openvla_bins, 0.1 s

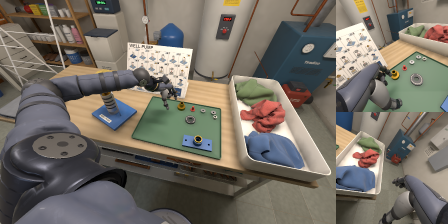R 537 133 301, 0 68 73, 59 -59 55, 96, tips 15 -12 123, 21 106 124, 4 106 125, -13 107 122, -28 104 102. L 19 -51 686, 32 77 55, -51 63 -59, 46, tips 15 -5 124, 15 -88 125, 6 -43 74, -10 -40 66, -22 -39 59. Base. Head 36 47. Camera 585, 0 -68 -73

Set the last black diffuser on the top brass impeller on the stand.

128 128 128 128 128 128 255 128 128 128 128 128 128 128 128 128 128 128 128 128 128 128 142 136 134 128 135 136 121 128 128 128 128 128 128 128 128 128 128 128 128 128 128 128 128 128 128 128 128
